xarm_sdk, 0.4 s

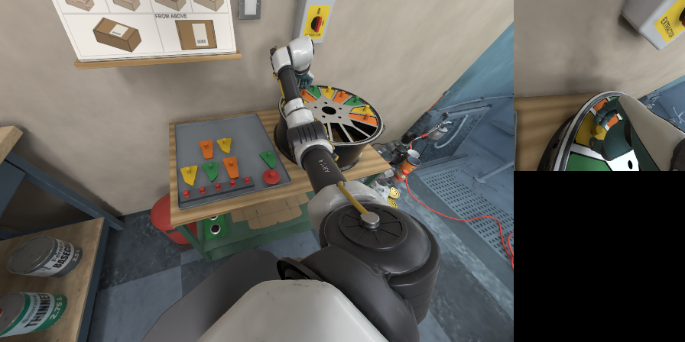R 540 -669 978, 0 0 -100, 36 -93 0, 25, tips 15 27 124, 24 66 125, 6 67 125, -9 40 60, -21 38 56. Base. Head -40 49. Camera 94 -55 1371, 44 -42 -80, -63 -77 5
arm.set_servo_cartesian([540.3, -668.5, 977.7, -180.0, -0.1, 21.4])
arm.set_gripper_position(220)
arm.move_thumb(14.8, 26.8, 124.2)
arm.move_index(24.0, 66.4, 125.2)
arm.move_middle(5.8, 66.9, 125.2)
arm.move_ring(-9.2, 39.8, 59.7)
arm.move_little(-21.0, 38.0, 55.7)
base.move(0.0, 0.0, 0.0)
head.move(-39.6, 48.7)

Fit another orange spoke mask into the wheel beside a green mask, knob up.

arm.set_servo_cartesian([540.3, -668.6, 985.2, -180.0, -0.1, 21.4])
arm.set_gripper_position(226)
arm.move_thumb(14.9, 26.8, 124.2)
arm.move_index(24.0, 66.9, 125.2)
arm.move_middle(5.8, 67.3, 125.3)
arm.move_ring(-10.3, 39.7, 64.4)
arm.move_little(-21.0, 38.0, 57.6)
base.move(-0.1, 0.1, 0.0)
head.move(-39.5, 48.7)
